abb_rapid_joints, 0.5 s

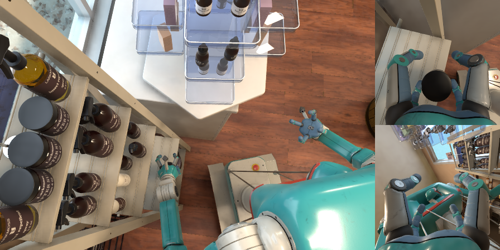R joints 9 2 -21 40 150 -111 106, 288 -91 887, 5 61 79, -83 47 -31, 83, tips 0 -48 123, 48 0 123, 0 48 123, -48 0 123. L joints -25 32 -10 87 -141 21 -56, 269 439 648, 60 -6 -80, 51 -74 44, 84, tips 0 44 123, 44 0 123, 0 -54 123, -48 0 123. Torso joints 523. Camera 173 369 1784, 21 -4 -98, -18 -98 0
T_ROB_R: MoveAbsJ [8.9,1.7,-20.9,40.0,149.6,-111.1,105.8], vmax, fine, tool0;
T_ROB_R: g_MoveTo 83.3;
T_ROB_R: Set_thumb [0.0,-48.4,123.3];
T_ROB_R: Set_index [48.5,0.0,123.0];
T_ROB_R: Set_middle [0.0,48.4,123.0];
T_ROB_R: Set_ring [-48.3,0.0,123.3];
T_ROB_L: MoveAbsJ [-25.1,31.5,-9.7,87.4,-141.3,21.5,-56.3], vmax, fine, tool0;
T_ROB_L: g_MoveTo 84.0;
T_ROB_L: Set_thumb [0.0,43.8,123.2];
T_ROB_L: Set_index [43.7,0.0,123.0];
T_ROB_L: Set_middle [0.0,-53.7,123.0];
T_ROB_L: Set_ring [-47.5,0.0,122.7];
Set_torso [522.8];

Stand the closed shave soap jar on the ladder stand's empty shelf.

T_ROB_R: MoveAbsJ [8.8,1.8,-20.9,39.9,149.6,-111.3,105.7], vmax, fine, tool0;
T_ROB_R: g_MoveTo 83.8;
T_ROB_R: Set_thumb [0.0,-48.5,123.3];
T_ROB_R: Set_index [48.8,0.0,123.0];
T_ROB_R: Set_middle [0.0,48.7,123.0];
T_ROB_R: Set_ring [-48.1,0.0,123.3];
T_ROB_L: MoveAbsJ [-12.3,29.1,-12.8,71.0,-139.3,19.1,-58.0], vmax, fine, tool0;
T_ROB_L: g_MoveTo 69.0;
T_ROB_L: Set_thumb [0.0,44.5,123.2];
T_ROB_L: Set_middle [0.0,-6.8,111.3];
T_ROB_L: Set_ring [-7.7,0.0,111.7];
